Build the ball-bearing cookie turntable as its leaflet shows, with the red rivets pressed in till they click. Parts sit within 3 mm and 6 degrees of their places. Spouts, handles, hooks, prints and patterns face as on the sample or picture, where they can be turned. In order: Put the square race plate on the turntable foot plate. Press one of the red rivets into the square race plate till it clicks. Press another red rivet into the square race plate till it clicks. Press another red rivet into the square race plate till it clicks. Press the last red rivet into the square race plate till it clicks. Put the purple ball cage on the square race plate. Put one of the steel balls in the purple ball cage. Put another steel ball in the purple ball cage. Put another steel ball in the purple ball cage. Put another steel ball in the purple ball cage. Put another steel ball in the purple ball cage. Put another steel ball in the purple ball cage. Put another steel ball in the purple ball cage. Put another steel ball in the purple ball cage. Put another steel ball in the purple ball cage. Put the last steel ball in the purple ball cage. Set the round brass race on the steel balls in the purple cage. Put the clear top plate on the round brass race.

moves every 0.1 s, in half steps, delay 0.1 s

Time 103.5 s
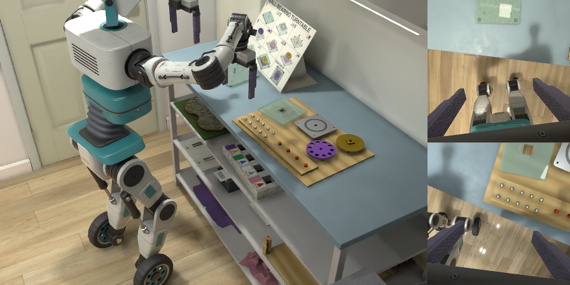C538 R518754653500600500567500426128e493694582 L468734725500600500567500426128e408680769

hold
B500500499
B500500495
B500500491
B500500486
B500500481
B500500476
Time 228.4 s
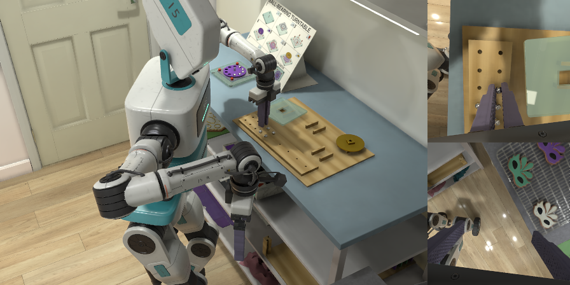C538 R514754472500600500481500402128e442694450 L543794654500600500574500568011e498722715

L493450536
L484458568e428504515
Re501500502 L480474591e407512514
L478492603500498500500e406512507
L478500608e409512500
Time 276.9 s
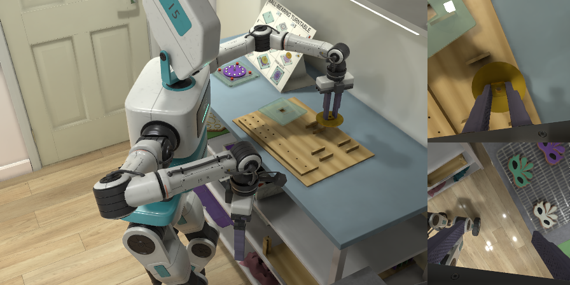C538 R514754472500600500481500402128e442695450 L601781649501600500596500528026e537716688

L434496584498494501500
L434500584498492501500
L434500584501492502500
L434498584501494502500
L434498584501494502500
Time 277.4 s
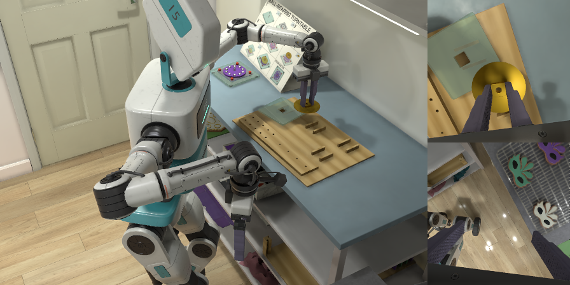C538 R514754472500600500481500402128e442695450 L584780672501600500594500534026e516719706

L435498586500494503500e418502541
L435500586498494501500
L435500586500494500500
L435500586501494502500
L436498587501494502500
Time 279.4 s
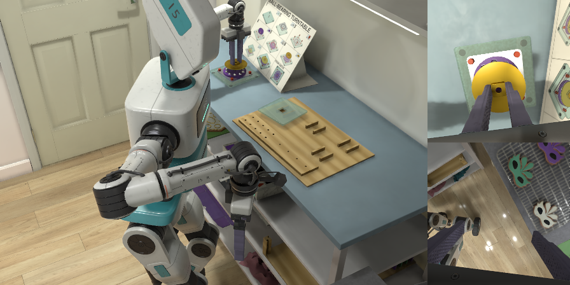C538 R514754472500600500481500402128e442694450 L521786762500600499584500554026e461726716

L497506502
L500498500
hold
hold
L500504497
L498510494
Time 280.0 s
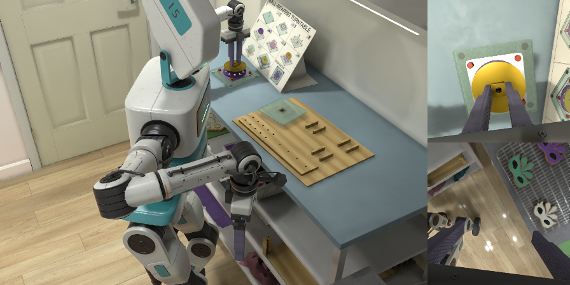C538 R514754472500600500481500402128e442694450 L520787762500600500584500554026e461726716

L498512497
L499512498
L500510500
L500508500
L500506500
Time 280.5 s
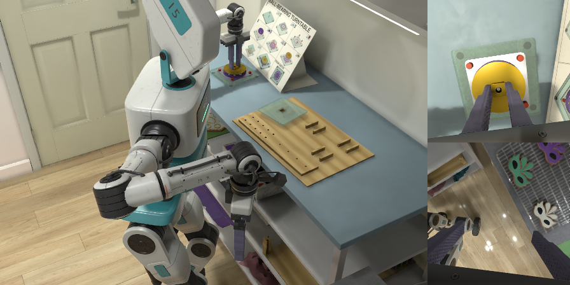C538 R514754472500600500481500402128e442694450 L520791761500600500584500554026e460727716

hold
hold
L500500500500498500511
hold
L500500500500500500500
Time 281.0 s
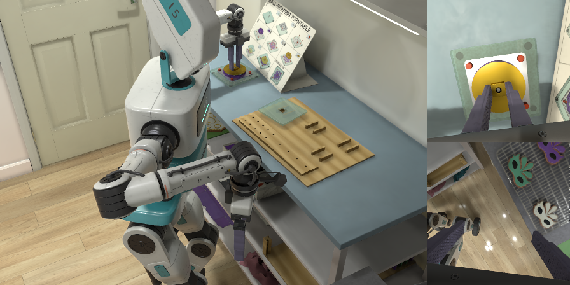C538 R514754472500600500481500402128e442694450 L520791761500600500584500555036e460727716

hold
L500496497
L502478496
L504462489
L517464457e494500499
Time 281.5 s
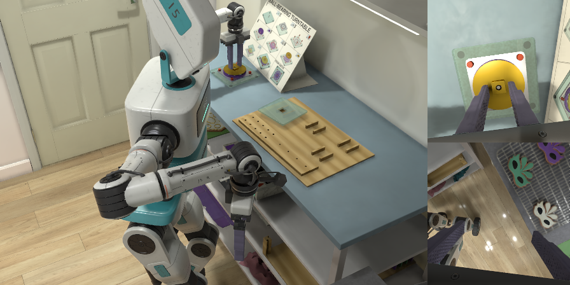C538 R514754472500600500481500402128e442694450 L520787760500600500584500555037e460726716

L531476423500498500531e488506497
L541488405500496500500e490504497
L541496400498496501500e500502500
L540500398497496500500e503504500
L542500397497496500500e515504503
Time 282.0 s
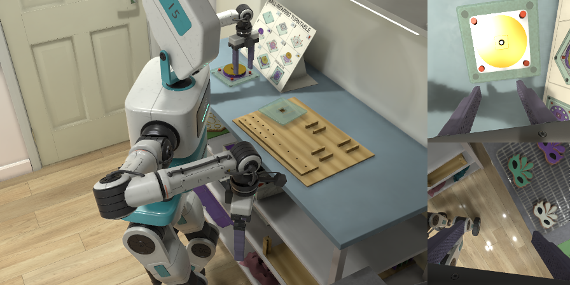C538 R514754472500600500481500402128e442694450 L530783736500600500582500557068e458727715

L542500397498496501500e522498506
L542502397498496501500e528498506
L542500397497496500500e538500506
L542500397497496500500
L542500397
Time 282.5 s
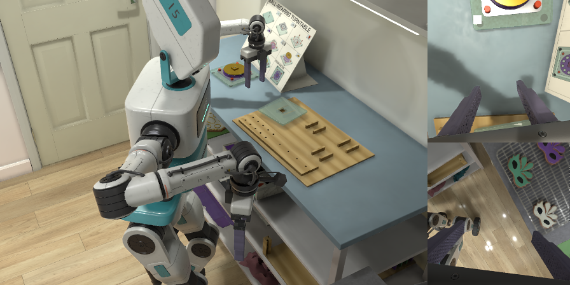C538 R514754472500600500481500402128e442694450 L541783708500600500580500560068e468726717

L542500397499496498500
L543500399499496498500
L541500400
L541500400497496500500
L539504407
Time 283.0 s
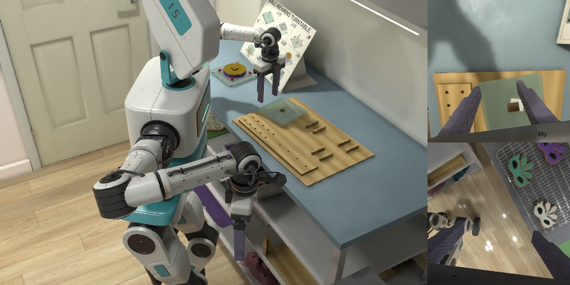C538 R514754472500600500481500402128e442694450 L552783680500600500578500563068e487722717

L529512430500496500500
L519518455500498500500
L507512480
hold
L500500500
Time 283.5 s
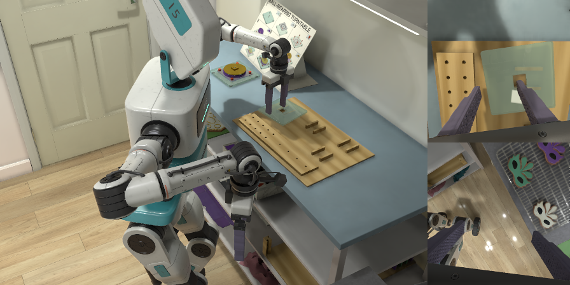C538 R514754472500600500481500402128e442694450 L556786669500600500577500564068e497721715

hold
L501502502
L500510503
L501518504
L501522504
L501520504
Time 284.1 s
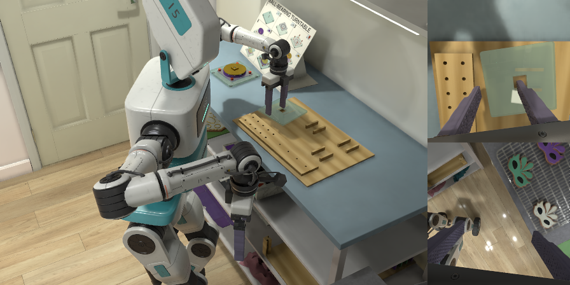C538 R514754472500600500481500402128e442694450 L557789669500600500577500564068e497721715

L500516503
L500514500
L500510500
L500506500
hold
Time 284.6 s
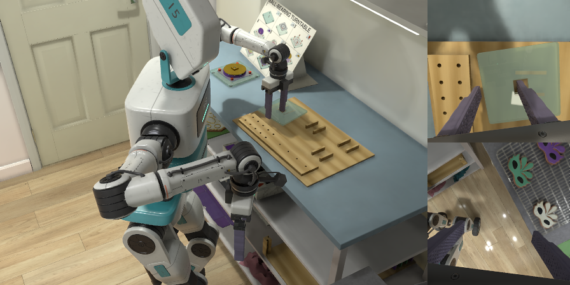C538 R514754472500600500481500402128e442694450 L557792670500600500577500564068e497722715

hold
L500500500499500498478
hold
hold
hold
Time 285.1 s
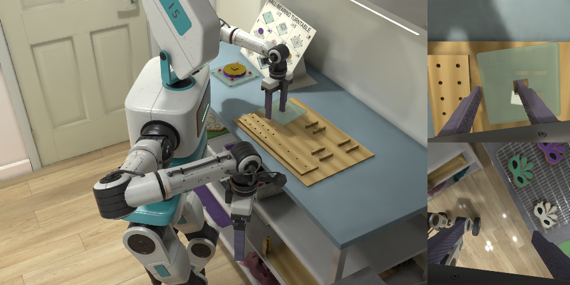C538 R514754472500600500481500402128e442694450 L557793670501600499577500564067e496722715

hold
hold
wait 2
L500484500
L500466503
L491446517500502500500
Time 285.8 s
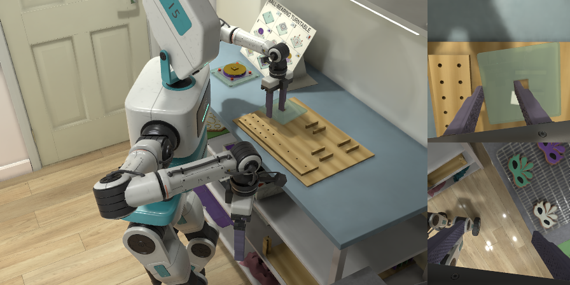C538 R514754472500600500481500402128e442694450 L557789670500600499577500564058e496721715

L480438536
L466456561500502500500
L455482583501504502500e423516509
L451496594e415526505
L451500594502502499500e417520501
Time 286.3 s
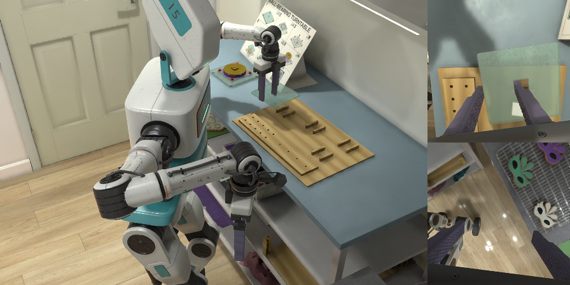C538 R514754472500600500481500402128e442694450 L547780688500600499579501562058e479724718

L451500591502504499500e424514496
L448500590e431514493
L451500591503504500500e437512490
L450500592e439498489
L450500592501504502500e449490489
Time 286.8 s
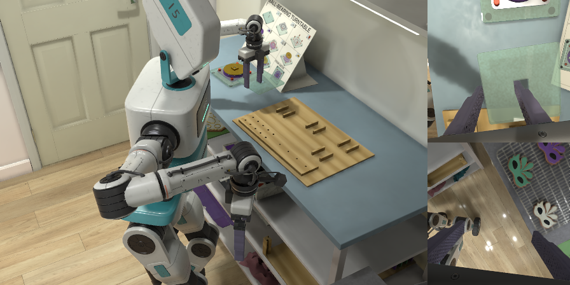C538 R514754472500600500481500402128e442694450 L534781713500600499581500559058e460727716

L450498592e453490488
L452498592502502499500e464494490
L452500592502504499500e470500490
L451500591e480502493
L451500591503504500500e486498495
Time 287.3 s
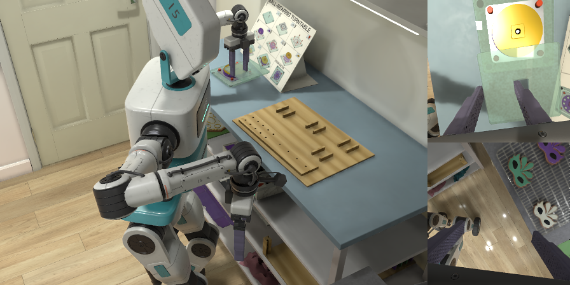C538 R514754472500600500481500402128e442694450 L521781738500600498583501556058e451726713

L452506588503504500500e493500498
L457514579
L472524555
L486530528503502500500
L497520510
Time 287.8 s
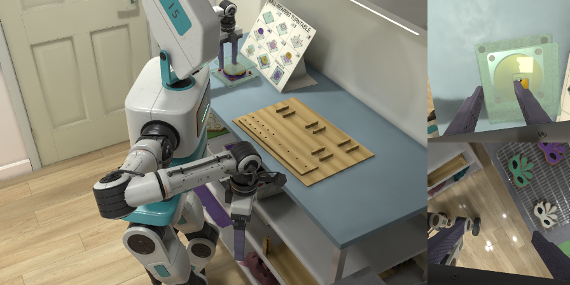C538 R514754472500600500481500402128e442694450 L511786755500600499584500555058e450726713

L498506501
hold
hold
L502502499
L500508500
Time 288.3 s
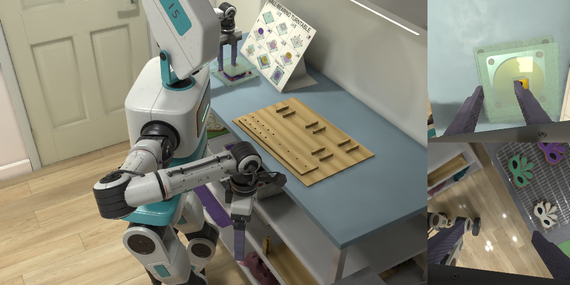C538 R514754472500600500481500402128e442694450 L511787756500600500584500554058e450726713

L500510500
L499510498
hold
hold
hold
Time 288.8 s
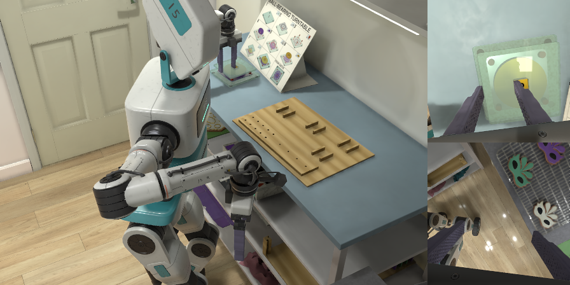C538 R514754472500600500481500402128e442694450 L511789755500600500584500554058e449726713

L500500500500498500512
hold
hold
hold
hold
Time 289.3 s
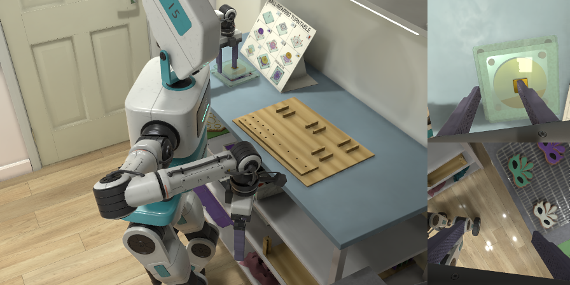C538 R514754472500600500481500402128e442694450 L511789755500600500583500555070e449726713

hold
L500492500
L500474500
L500450497e500492500
L497430490e497480500
Re500500500 L493422478e486454495
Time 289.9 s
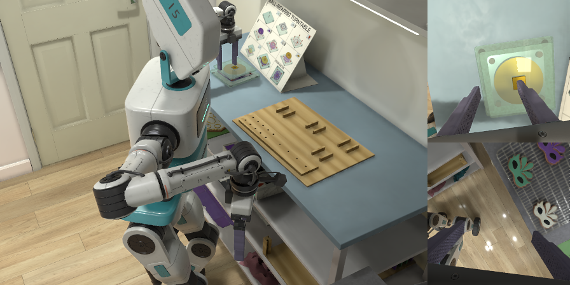C538 R514754472500600500481500402128e442694450 L511782755500600500583500555070e449724713

L487424464e476432488
L488438459e476434486
L492456466e482448486
L495476481e491470492
L498490494e498488497
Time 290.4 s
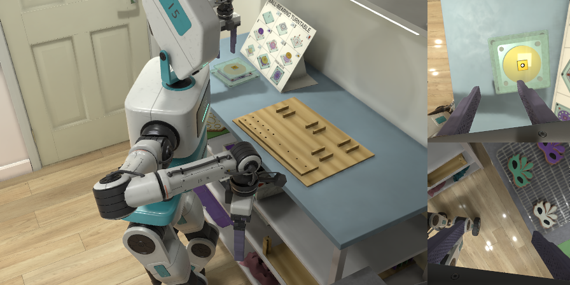C538 R514754472500600500481500402128e442694450 L508765747500600500583500555070e444710710

Le499496498
L500500500
hold
hold
hold
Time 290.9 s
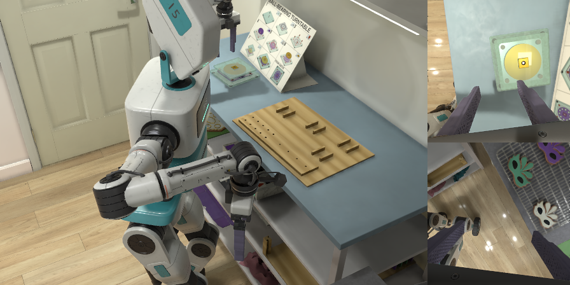C538 R514754472500600500481500402128e442694450 L508764746500600500583500555070e444709709

hold
hold
hold
hold
hold
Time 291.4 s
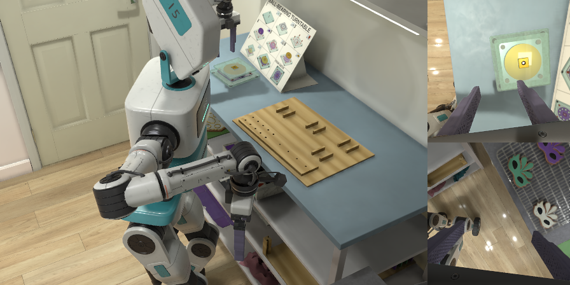C538 R514754472500600500481500402128e442694450 L508764746500600500583500555070e444709709

done
